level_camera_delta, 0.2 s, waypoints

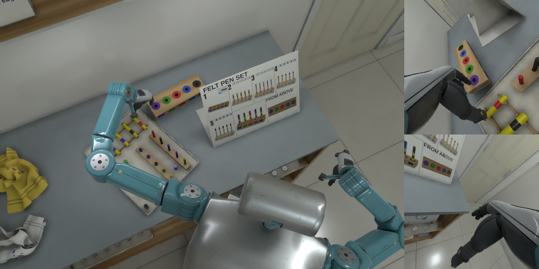R 501 1247 369, 0 100 0, 39 0 92, 96, tips 15 -12 123, 21 106 124, 4 106 125. L -247 1289 641, -22 97 -11, -70 -23 -67, 49, tips 15 -6 125, 15 -97 126, 6 -44 74. Base. Camera 1384, 0 93 38, 100 0 0

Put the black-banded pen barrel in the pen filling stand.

R500500500500500499500 L450502449533498505487t500485500i500500500m500500500 B500500500
